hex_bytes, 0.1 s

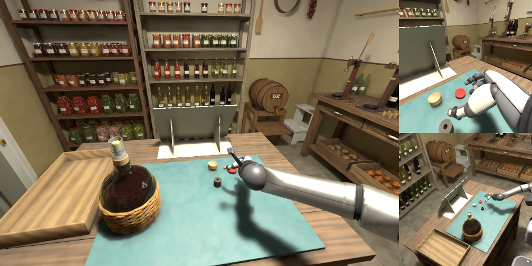R 129 413 510, -51 61 61, 77 1 64, 41, tips 12 3 104, 13 76 105, 5 36 62, -8 34 55. Base. Camera 537, 0 48 88, 100 0 0

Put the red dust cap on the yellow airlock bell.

7878AE8907C77FF82D7E6800800800800800800800800800800800800800800800
